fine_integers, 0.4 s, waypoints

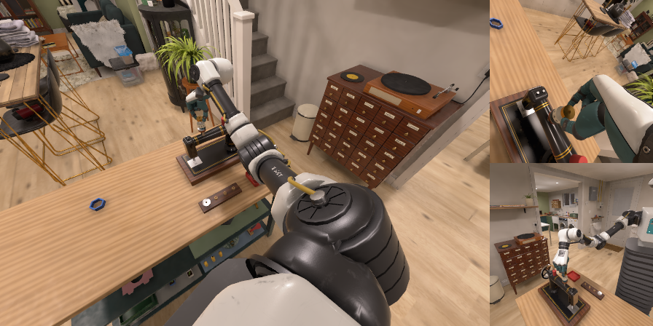R 603 -430 272, 0 0 -100, 95 32 0, 12, tips 15 27 124, 15 64 125, 6 44 63, -10 41 56, -22 41 51. Base. Head -49 49. Camera 45 -65 731, 43 -50 -76, -76 -65 0
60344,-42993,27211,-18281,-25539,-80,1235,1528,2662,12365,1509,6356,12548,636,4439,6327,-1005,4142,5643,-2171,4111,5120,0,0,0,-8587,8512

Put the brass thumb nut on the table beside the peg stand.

59748,-42880,29973,-18508,-25377,-84,0,1577,3522,12158,1656,5450,12242,632,4428,6310,-1022,4356,5536,-2174,4213,5114,-11,5,-3,-8584,8512
